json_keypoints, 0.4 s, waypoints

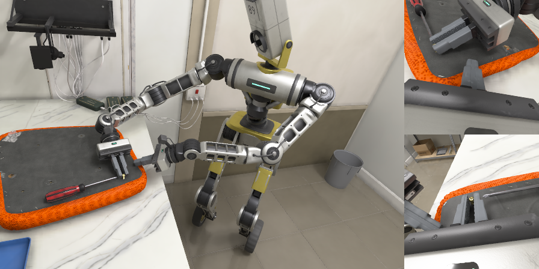R 572 -302 79, 46 77 -44, 86 -50 3, 11. L 494 -297 76, 39 -82 -42, -90 -43 0, 0. Camera 1105 170 713, -79 -30 -54, -43 89 14
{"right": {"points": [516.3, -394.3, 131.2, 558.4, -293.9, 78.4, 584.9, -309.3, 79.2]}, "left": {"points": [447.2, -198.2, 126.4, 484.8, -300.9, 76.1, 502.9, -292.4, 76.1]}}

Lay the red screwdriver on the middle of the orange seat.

{"right": {"points": [516.7, -395.0, 128.9, 552.0, -290.7, 76.1, 591.6, -313.6, 77.0]}, "left": {"points": [448.3, -197.3, 121.0, 485.6, -299.0, 68.3, 503.6, -290.4, 68.3]}}
